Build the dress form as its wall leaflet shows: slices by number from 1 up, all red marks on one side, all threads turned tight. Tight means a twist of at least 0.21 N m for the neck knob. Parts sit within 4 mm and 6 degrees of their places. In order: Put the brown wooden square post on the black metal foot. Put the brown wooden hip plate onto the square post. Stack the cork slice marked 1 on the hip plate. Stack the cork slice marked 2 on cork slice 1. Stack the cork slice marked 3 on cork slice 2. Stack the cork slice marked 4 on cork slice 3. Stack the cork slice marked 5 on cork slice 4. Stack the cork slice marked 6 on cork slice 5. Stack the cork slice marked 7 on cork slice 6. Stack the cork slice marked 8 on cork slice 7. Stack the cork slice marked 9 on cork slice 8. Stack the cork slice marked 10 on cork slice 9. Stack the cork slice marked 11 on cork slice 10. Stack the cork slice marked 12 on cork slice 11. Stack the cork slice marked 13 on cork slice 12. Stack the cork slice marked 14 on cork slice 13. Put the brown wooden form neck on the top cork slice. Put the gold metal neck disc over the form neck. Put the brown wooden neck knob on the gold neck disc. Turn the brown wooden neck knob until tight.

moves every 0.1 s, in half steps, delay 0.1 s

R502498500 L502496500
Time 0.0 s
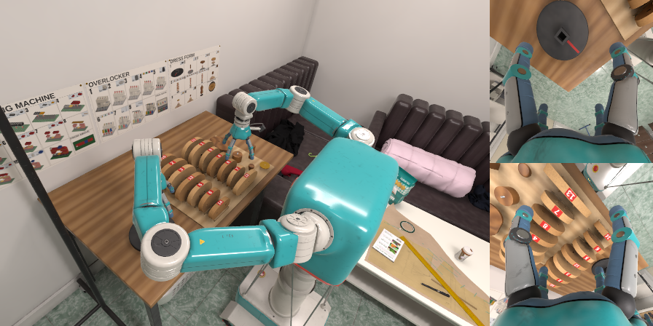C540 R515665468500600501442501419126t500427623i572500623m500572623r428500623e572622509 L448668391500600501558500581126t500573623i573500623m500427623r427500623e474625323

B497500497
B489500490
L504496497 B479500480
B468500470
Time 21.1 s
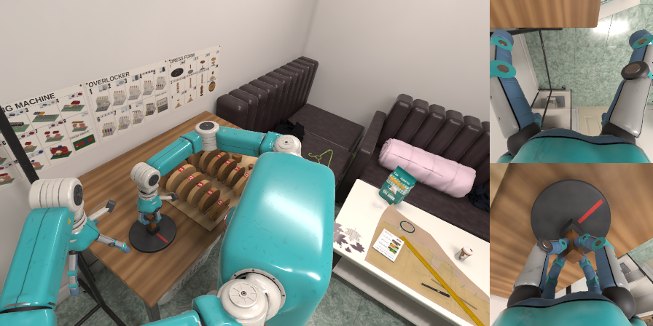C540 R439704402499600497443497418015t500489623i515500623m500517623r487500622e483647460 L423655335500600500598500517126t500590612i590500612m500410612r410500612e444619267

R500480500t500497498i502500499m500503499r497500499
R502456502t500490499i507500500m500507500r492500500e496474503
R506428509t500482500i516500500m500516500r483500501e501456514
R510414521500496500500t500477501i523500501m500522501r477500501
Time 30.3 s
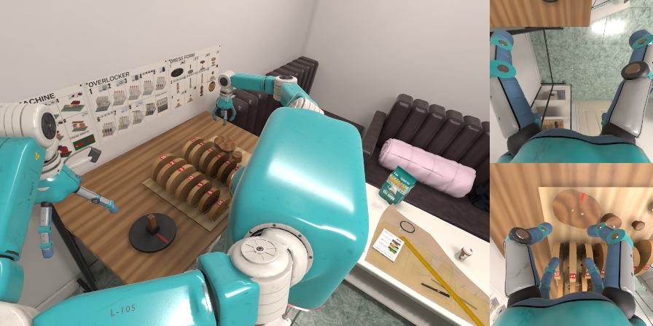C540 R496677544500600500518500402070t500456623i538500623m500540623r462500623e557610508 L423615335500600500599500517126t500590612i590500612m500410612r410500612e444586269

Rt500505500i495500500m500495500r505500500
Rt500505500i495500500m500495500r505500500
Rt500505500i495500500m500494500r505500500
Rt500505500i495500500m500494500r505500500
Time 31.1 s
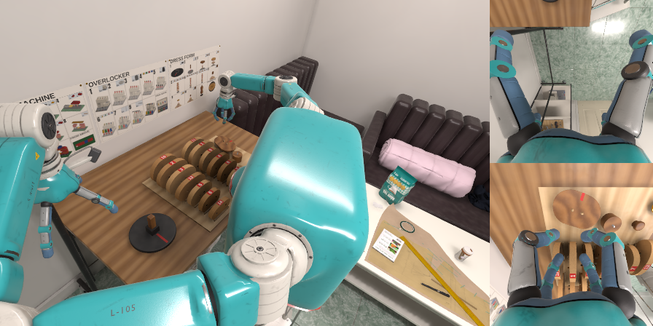C540 R496677544500600500518500402045t500469623i527500623m500527623r474500623e557610508 L423615335500600500599500517126t500590612i590500612m500410612r410500612e444586269

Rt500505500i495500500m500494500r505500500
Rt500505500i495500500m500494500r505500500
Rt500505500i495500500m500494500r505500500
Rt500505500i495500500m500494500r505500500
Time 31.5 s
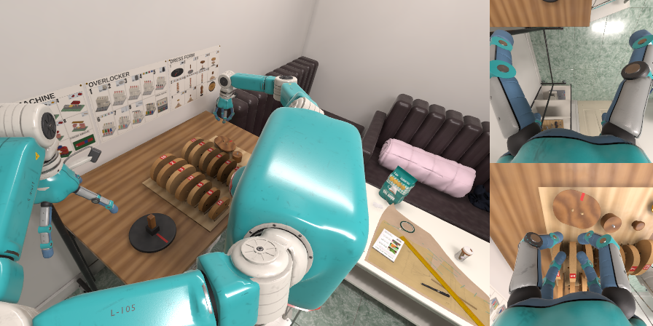C540 R496677544500600500518500402034t500474623i522500623m500521624r478500623e557610508 L423615335500600500599500517126t500590612i590500612m500410612r410500612e444586269

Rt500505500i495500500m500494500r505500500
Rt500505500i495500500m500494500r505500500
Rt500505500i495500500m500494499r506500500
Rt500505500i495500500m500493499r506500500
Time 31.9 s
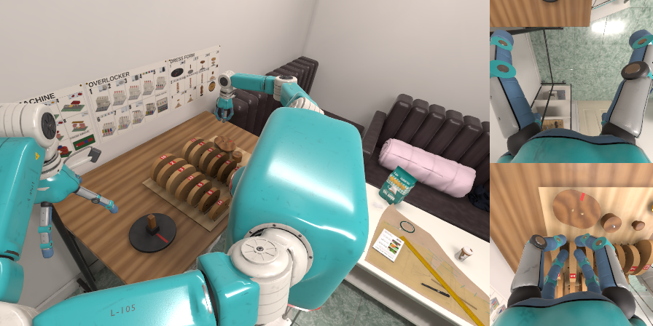C540 R496677544500600500518500402021t500481623i516500623m500515624r484500623e557610508 L423615335500600500599500517126t500590612i590500612m500410612r410500612e444586269

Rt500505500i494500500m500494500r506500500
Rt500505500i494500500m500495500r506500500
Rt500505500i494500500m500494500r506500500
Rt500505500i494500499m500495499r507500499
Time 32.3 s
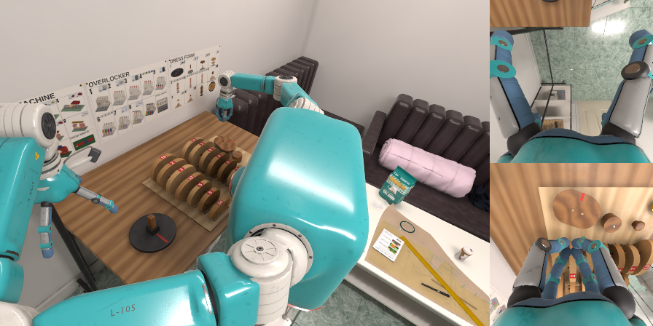C540 R496677544500600500518500402008t500487623i510500624m500508624r490500624e557610508 L423615335500600500599500517126t500590612i590500612m500410612r410500612e444586269

Ri495500499m500497499r504500499
Rt500492500i509500499m500507498r487500501
Rt500482501i517500499m500518499r482500499
Rt500478500i524500500m500524500r474500499
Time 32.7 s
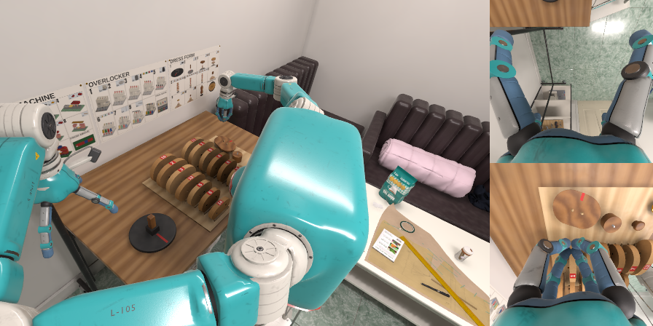C540 R496677544500600500518500402006t500489624i509500624m500508624r491500625e557610508 L423615335500600500599500517126t500590612i590500612m500410612r410500612e444586269

Rt500480499i525500500m500531500r474500498
Rt500474499i526500500m500531500r473500499
Rt500476500i531500499m500529500r471500499
Rt500471500i528500500m500529499r474500500
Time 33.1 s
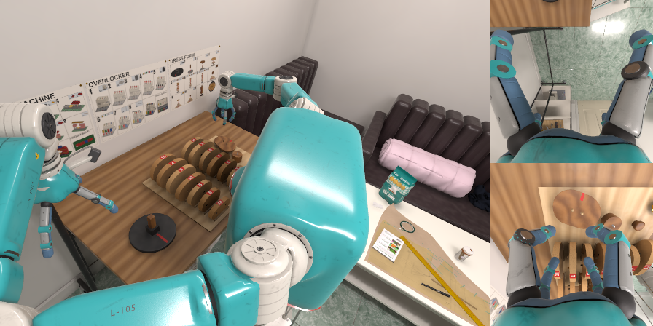C540 R496677544500600500518500402074t500456624i541500624m500544624r457500624e557610508 L423615335500600500599500517126t500590612i590500612m500410612r410500612e444586269

Rt500476500i524500500m500522500r478500500
Rt500484499
Rt500494499i510500499m500508499r491500499
Rt500497499
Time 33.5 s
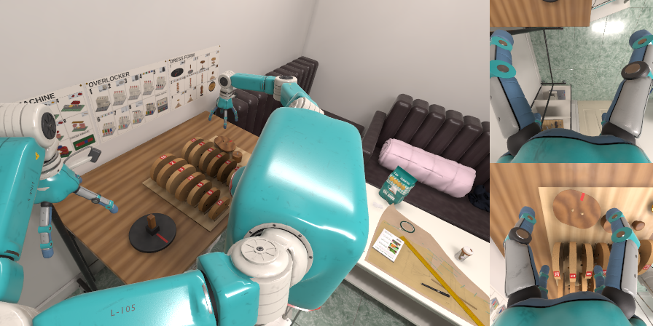C540 R496677544500600500518500402126t500428624i569500624m500570624r431500624e557610508 L423615335500600500599500517126t500590612i590500612m500410612r410500612e444586269

R500498500i502500499
R500506500t500499500r499500500e500522498 L502504498e498514500
R502520498t500501500e501546496 L502518498e496532503
R502526498e503556495 L502526500e497538505
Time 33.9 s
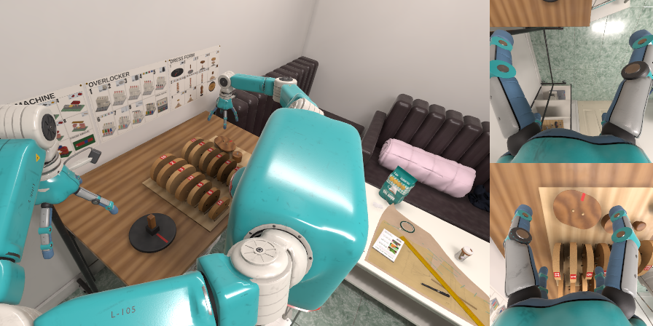C540 R496677545500600500518500402126t500426623i572500623m500573623r427500623e557612508 L423616335500600500599500517126t500590612i590500612m500410612r410500612e444587269

R502518500e501546496 L500518500e497530505
Re499528496 L502504500
hold
hold
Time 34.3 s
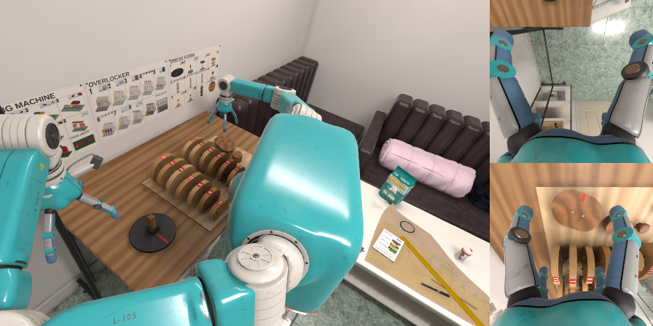C540 R496682544500600500518500402126t500428623i572500623m500573623r427500623e558622507 L423620335500600500599500517126t500590612i590500612m500410612r410500612e444593270

hold
R504514499500508500500
R510530500500514500500
R514542501500520500500
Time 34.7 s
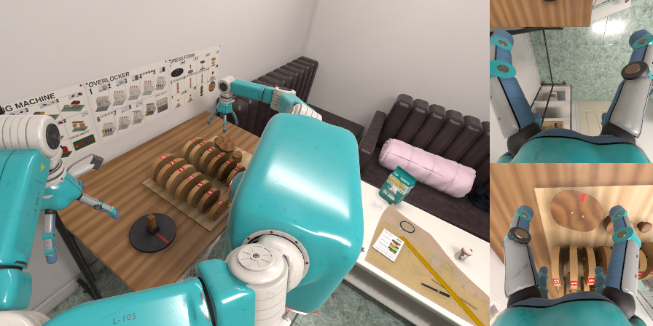C540 R496684544500600500514500401126t500428623i572500623m500573623r427500623e558622506 L423620335500600500599500517126t500590612i590500612m500410612r410500612e444593270

R517548503500524500500
R516550501500526500500
R516546501500524500500
R514540501500520500500
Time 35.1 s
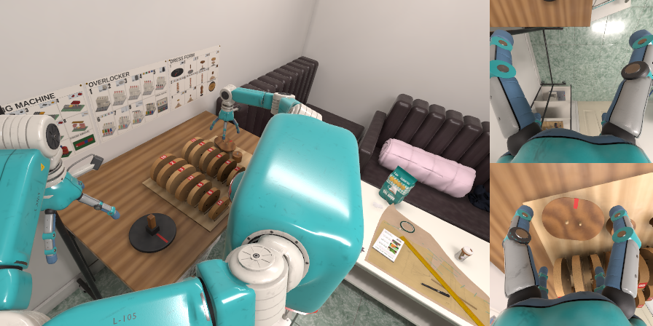C540 R500695545500600500496500400126t500428623i572500623m500573623r427500623e558627505 L423620335500600500599500517126t500590612i590500612m500410612r410500612e444593270

R513532502500516500500
R506516499
R502502500500502500500
hold
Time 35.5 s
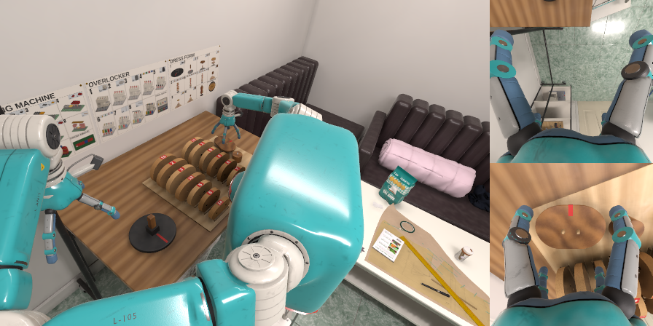C540 R502701545500600500487500401126t500428623i572500623m500573623r427500623e558631504 L423620335500600500599500517126t500590612i590500612m500410612r410500612e444593270

hold
R500520498
R500542500
R500552500
R500552500
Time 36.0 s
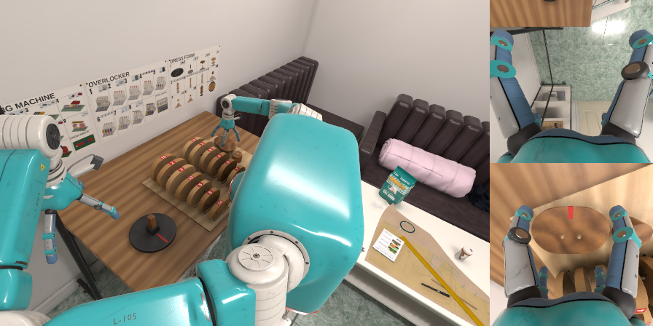C540 R501707545500600499487499401126t500428623i572500623m500573623r427500623e557633503 L423620335500600500599500517126t500590612i590500612m500410612r410500612e444593270

R500544500
R500530500
R502514500502500500500
R502502500
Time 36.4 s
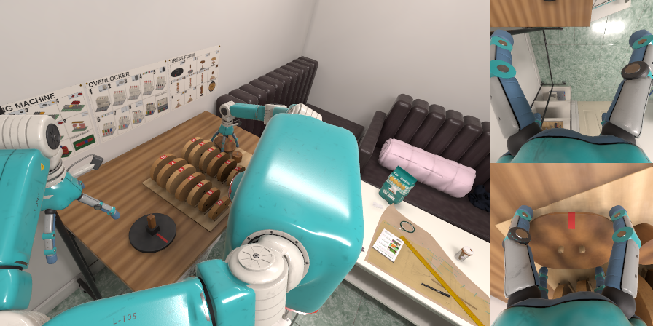C540 R501716545500600499487499401126t500428623i572500623m500573623r427500623e552638500 L423620335500600500599500517126t500590612i590500612m500410612r410500612e444593270

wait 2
Rt500505500i494500500m500495500r505500500
hold
Rt500505500i495500500m500496500r504500500
Rt500504500i502500500m500496500r504500500
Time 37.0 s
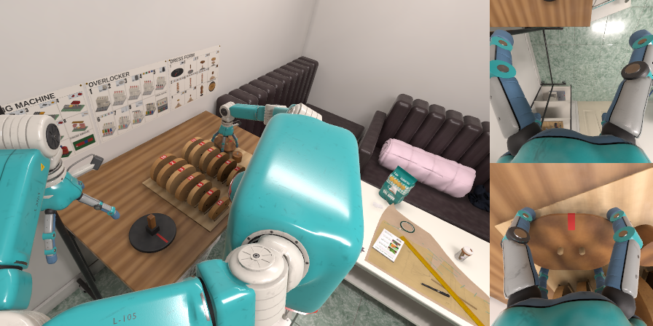C540 R501717545500600500487500401124t500431623i568500623m500569624r432500624e552639500 L423620335500600500599500517126t500590612i590500612m500410612r410500612e444593270

Rt500501500m500496500r504500500
Ri497500500m500499500r501500500
Rt500505502i488500502m500493502r507500502
Rt500511503i481500503m500486503r514500503
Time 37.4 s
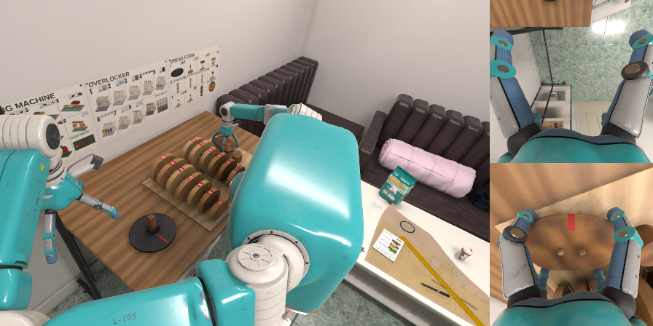C540 R501717545500600500487500401121t500432623i568500623m500566623r434500623e552639500 L423620335500600500599500517126t500590612i590500612m500410612r410500612e444593270

Rt500514503i480500503m500481503r520500503
hold
hold
Rr518499503
Rr518499503
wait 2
R502494500
R502490500
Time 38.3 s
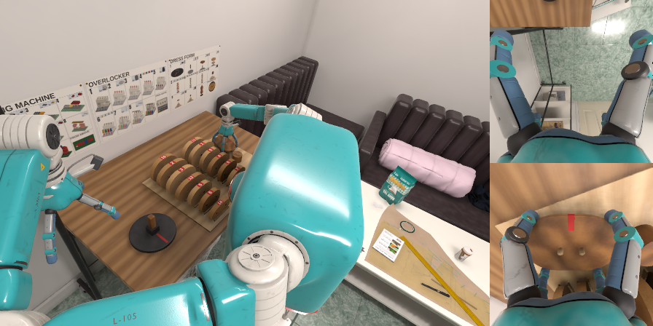C540 R501717545500600500487500401117t500434624i566500623m500564624r435500624e552639500 L423620335500600500599500517126t500590612i590500612m500410612r410500612e444593270

R502482500
R502474500
R500466500t500512502i480499503m499483503r518499503
R500458500i480499503m499483503r518499503
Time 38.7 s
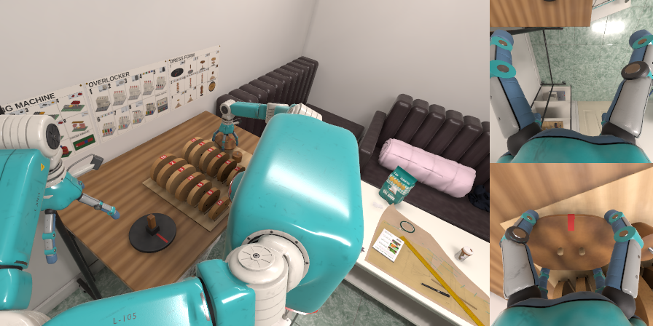C540 R501714545500600500487500401117t500435624i566500623m500564624r435500624e554637501 L423620335500600500599500517126t500590612i590500612m500410612r410500612e444593270

R502456500i480499503m499483503r518499503
R502460500i481499503m499482503r518498503
R502474500i480499503m499482503r518498503
Ri480498502m499483502r518498502
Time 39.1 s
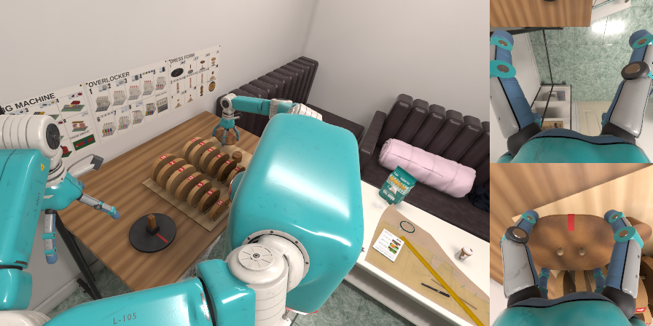C540 R501704545500600500487500401117t500435624i566500623m500564624r435500624e557633503 L423620335500600500599500517126t500590612i590500612m500410612r410500612e444593270

Ri480498502m499483502r518498502
Ri480498502m499483502r518498502
R500492500i480498503m499483503r518498503 L502502500
R502470500i480498503m499483503r518498503 L500524500e503498493
R502444498i480498503m498483503r518498503 L498548502e506494487
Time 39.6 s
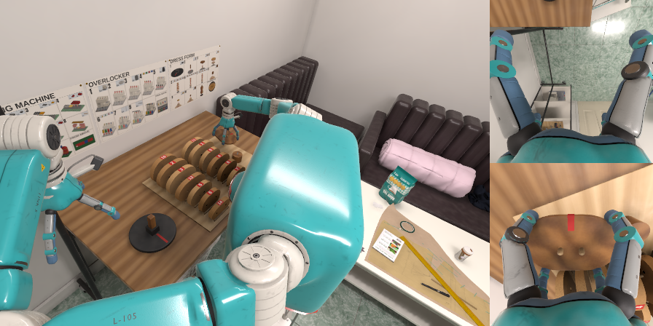C540 R501703545500600500487500401117t500435624i565500623m500565624r435500624e557633503 L423621335500600500599500517126t500590612i590500612m500410612r410500612e444594270

R499422492500502500500i480498503m498482503r518498503 L498570502e507504482
R493408485498504500500i480498503m498482502r518498502 L496588503500498500500e502528489
R485412462498508500500i480498503m498483502r518498502 L496594503e499544496
R475426440500514500500i480498503m498483502r518498502 L497590505e500542498
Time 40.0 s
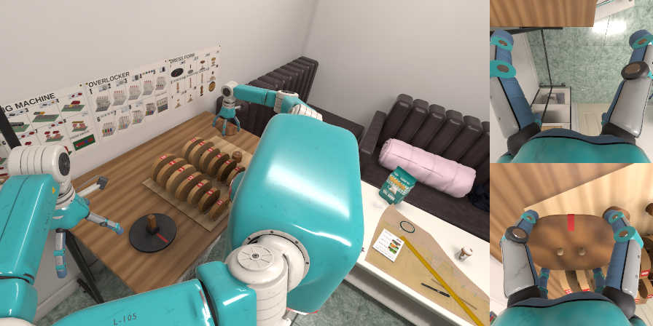C540 R500686543500600500485500401117t500434624i566500623m500564624r435500624e561625506 L422638336500600500598500518126t500590612i590500612m500410612r410500612e444596267

R469456420500520500500i480498503m498483503r518497503 L498580502
R463474409498522500500i480498503m498483503r518497503 L498564502
R460488406498522500500i480497503m498483503r518497503 L498536502
R458496404498524500500i480497503m498483503r518497503
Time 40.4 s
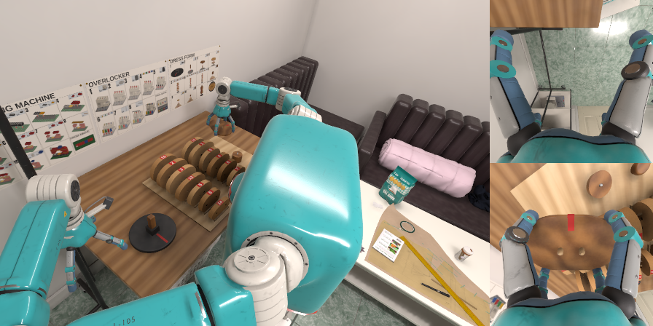C540 R492678525500600501470500405117t500435624i565500623m500565624r435500624e563622507 L421655336501600500598500518126t500590612i590500612m500410612r410500612e444604267

R460496404498524500500i480497502m498483502r519497502
R460496406500524500500i480497502m498483502r519497502
R460496404500524500500t499511502i480497502m498483502r519497502
R460496404498524500500t499512502i480497503m498483503r518497503
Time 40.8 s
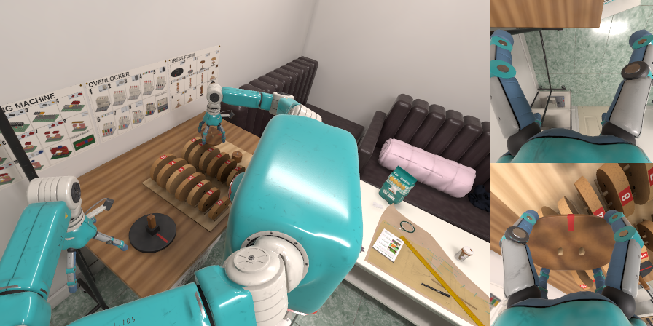C540 R484678506500600501455501411117t500435624i565500623m500564624r435500624e557628505 L421656337500600500598500518126t500590612i590500612m500410612r410500612e444605267

R460496404498524500500t499512502i480497503m498483503r518497503
R460496404500524500500t499512502i480497503m497483503r519497503
R460496406500524500500t499512502i480497502m497483502r519497502
R460496406500524500500t499512502i480497502m497483502r519497502e434510475
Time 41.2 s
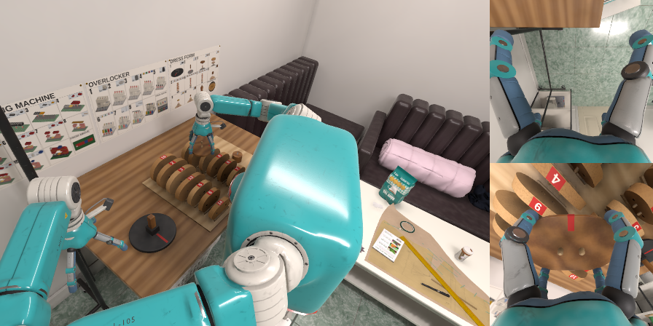C540 R474678483499600501438500422117t500434624i565500623m500565624r435500624e545635501 L421655337500600500598500518126t500590612i590500612m500410612r410500612e444605267

R460496404500524500500t499512502i480497502m497483502r519497502e431492478
R460496406500524500500t499512502i480497503m497484502r519497502e430494474
R462498403498524500500t499512502i480497503m497484503r519497503e427498469
R462496405498524500500t499512502i480497503m497484503r519497503e428500462
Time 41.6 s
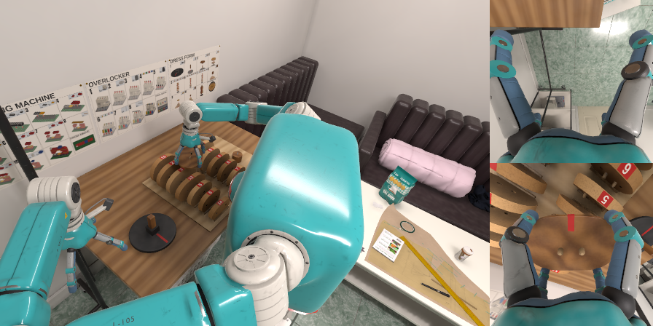C540 R465678462499600501424500435117t500434624i566500623m500564624r435500624e530636495 L421656337500600500598500518126t500590612i590500612m500410612r410500612e444604267

R463494407500524500500t499511502i480497503m497484503r519497503e429504454
R462494405500524500500t499512502i480497503m497484502r519497503e426496451
R460496406500524500500t499512502i480497503m497484502r519497503e429496444
R460496406500524500500t499512502i481497503m497484502r519497503e433504433
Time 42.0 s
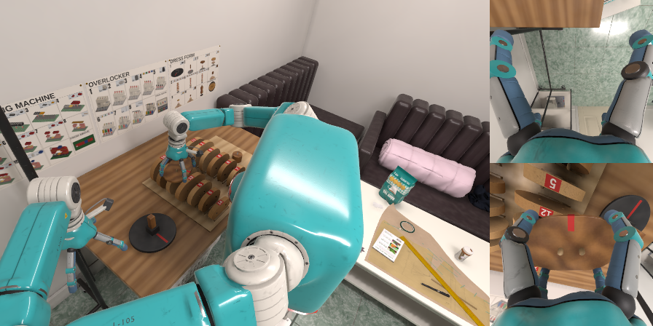C540 R457678443499600501415500448117t500434624i565500623m500565624r435500624e514636486 L421656337500600500598500518126t500590612i590500612m500410612r410500612e444605267

R462496405500524500500t499512502i481497503m497484503r519497503e438504428
R462498405500524502500t499512502i481497503m497484503r519496503e439486432
R460498406500524502500t499512502i481497503m497484502r519496502e442482429
R461500408500522500500t499512502i481497502m497484502r520496502
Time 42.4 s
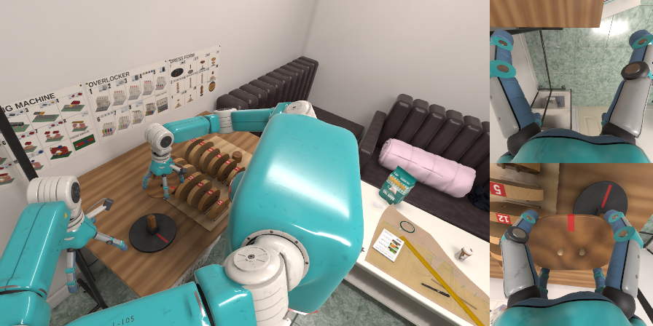C540 R446678420499600502406500467117t500434624i565500623m500565624r435500624e499635471 L421655337500600500598500518126t500590612i590500612m500410612r410500612e444604267

R466510417500520500500t499512502i481497502m497484502r520496502
R473522430500516502500t499512502i481496503m497484503r518496503
R483534454500510502500t499512502i481496503m497485503r518496503
R492536477t499512502i481496503m497485502r519496502
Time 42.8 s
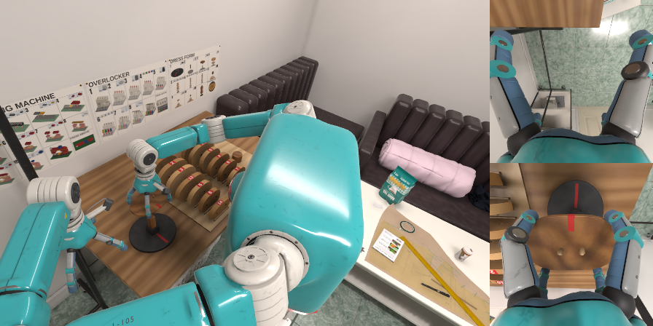C540 R439682403500600502402500480117t500434624i566500623m500565624r435500624e491634453 L421656337500600500598500518126t500590612i590500612m500410612r410500612e444605267

R498524490498502502500t499512502i481496503m497484502r520496502
Rt499512502i481496502m497484502r520496502
Rt499512502i481496503m497485503r518496503
Rt499511502i481496503m496485503r518496503
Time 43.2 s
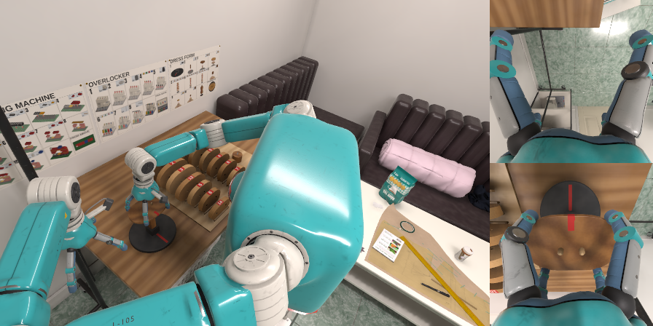C540 R438687401499600502402499482117t500434624i566500623m500565624r435500624e491636450 L421655337500600500598500518126t500590612i590500612m500410612r410500612e444605267

R502498502t499512502i481496503m496485503r519496503
R503510504502500500500t499513502i481496502m496485502r520496502
R503520504502500502500t499512502i481496502m496485502r520496502
R502520502502500502500t499512502i481496503m496485502r520496503
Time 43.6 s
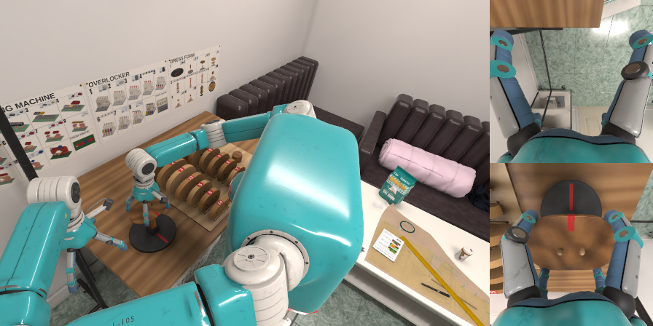C540 R438689401499600502402499482117t500434624i565500623m500565624r435500624e491637450 L421655337500600500598500518126t500590612i590500612m500410612r410500612e444605267

R504516499t499512502i481496503m496485502r518496503
R502512500t499512502i481496503m496485502r518496502
R502510500t499512502i481496503m496485502r520496502
R502510500t499512502i481496503m496485503r521496503
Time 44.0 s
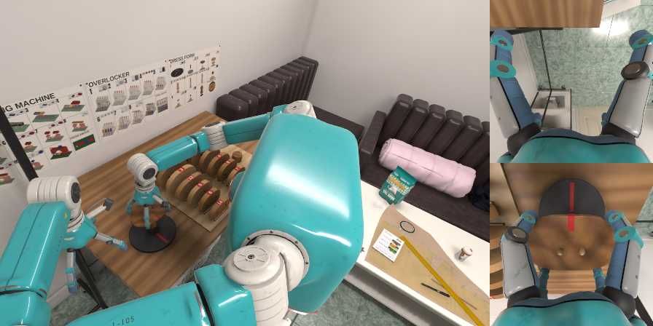C540 R438693401499600503402499482117t500434624i566500623m500565624r435500624e492639449 L421655337500600500598500518126t500590612i590500612m500410612r410500612e444605267

R502512500t499512502i481496503m496485503r519496503
R502512500t499512502i481496503m496485503r518496503
R502512500t499512502i481496503m496485502r519496502
R502512500t499512502i481496503m496485502r521496503
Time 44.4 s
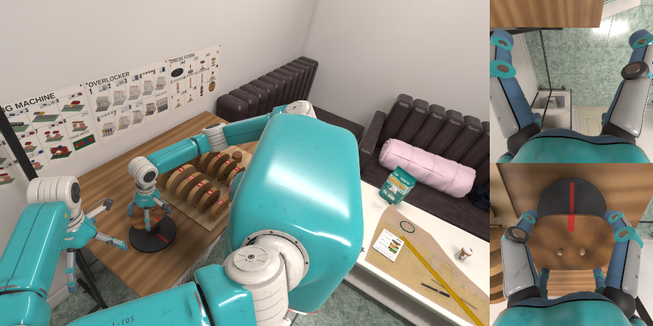C540 R438696401499600503402499482117t500434624i565500623m500565624r435500624e492640449 L421655337500600500598500518126t500590612i590500612m500410612r410500612e444605267

R502510500t499512502i481496503m496485502r520496503
R502508500t499512502i481496503m496486502r519496502
R502506500t499512502i481496503m496486502r519495502
Rt499512502i481496503m496486502r519495502
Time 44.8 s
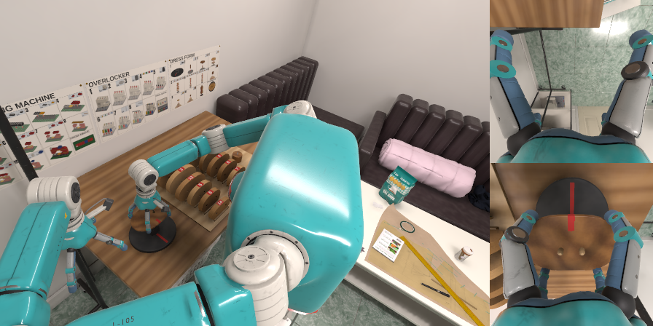C540 R438699401499600503402499482117t500434624i566500623m500565624r435500624e493641448 L421655337500600500598500518126t500590612i590500612m500410612r410500612e444605267

Rt499512502i481496503m496486503r519495503
Rt499512502i481496503m496486503r519495503
Rt499512502i481496503m496486503r519495503
Rt499509502i486497503m497489502r515497503
Rt500503501i495499501m499496501r505499501
R500498500t500499500i501500500m500501500r499500500
R500496500t500498500i502500500m500502500r498500500
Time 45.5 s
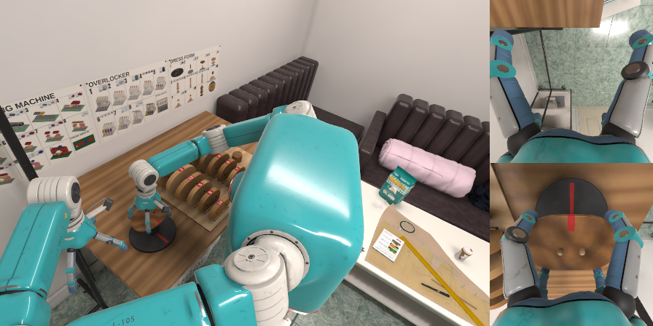C540 R438699401499600503402499482119t500433624i567500623m500566624r434500624e493641448 L421655337500600500598500518126t500590612i590500612m500410612r410500612e444605267

R502494500t500497500i503500500m500503500r497500500
R502490500t500496500i503500500m500503500r496500500
R502486500t500496500i503500500m500504500r496500500
R502476500r497500500
R502464500m500502500
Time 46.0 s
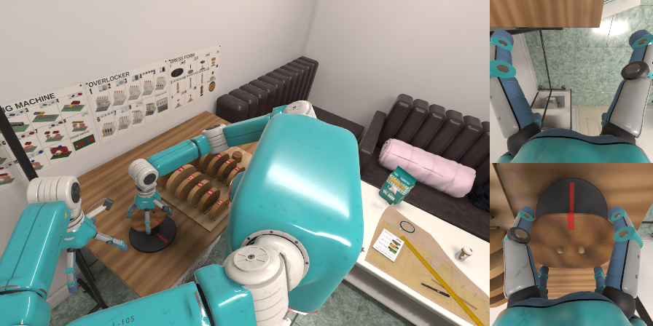C540 R438698401499600503402499482126t500428624i571500623m500570624r429500624e493641448 L421655337500600500598500518126t500590612i590500612m500410612r410500612e444605267

R502458500i501500501r499500500
R502460500
R502476500
Ri499500500
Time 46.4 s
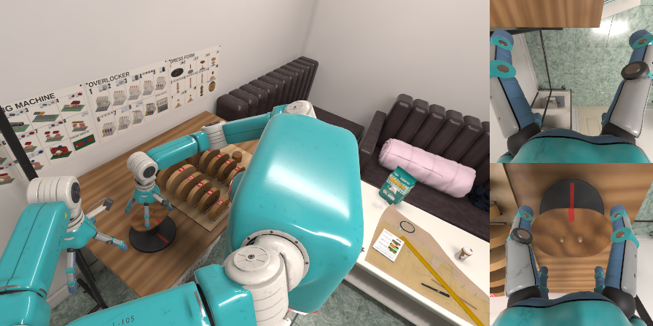C540 R439690401498600503402499482126t500427624i573500623m500572624r427500623e491638450 L421655337500600500598500518126t500590612i590500612m500410612r410500612e444605267

R502496500
hold
R502494500t500504500i496500500m500496500r504500500
R503474506t500512500i489500500m500488500r512500500
R505452515i489500499m500490499
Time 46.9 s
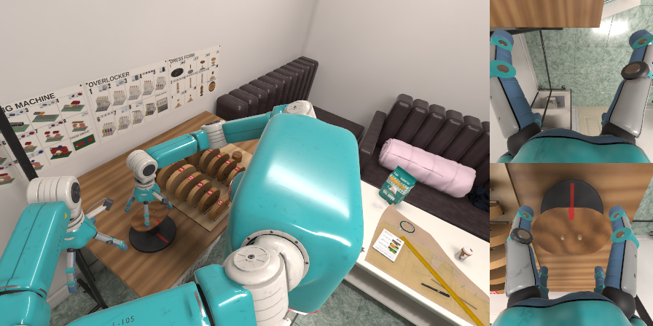C540 R439689401499600503402499482126t500428624i572500624m500572624r427500624e491638450 L421655337500600500598500518126t500590612i590500612m500410612r410500612e444605267

R514450542t500509499i490500499m500491499r510500499
R524458567t500506499i490500499m500491499r510500499e519486568
R530472586498500498500t500505500i488500500m500489500r511500500
R531486592t500505500i488500500m500489500r511500500
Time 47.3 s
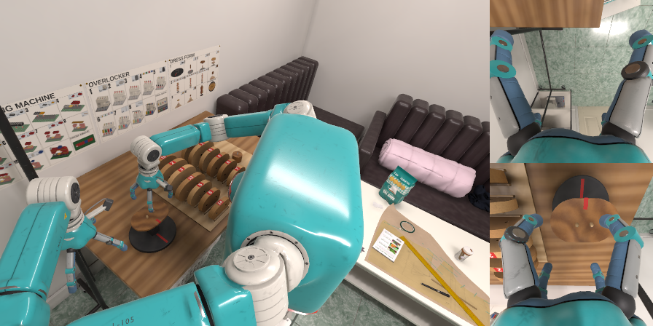C540 R441679410498600503402499482102t500442623i557500623m500558623r443500623e493634459 L421656337500600500598500518126t500590612i590500612m500410612r410500612e444605267

R532494594t500507500i488500500m500488500r512500500
R532498594t500508500i488500500m500489500r511500500 L503498504
R534498593t500508500i488500500m500488500r512500500 L509502525
R532498596t500508500i488500500m500488500r512500500 L516508552
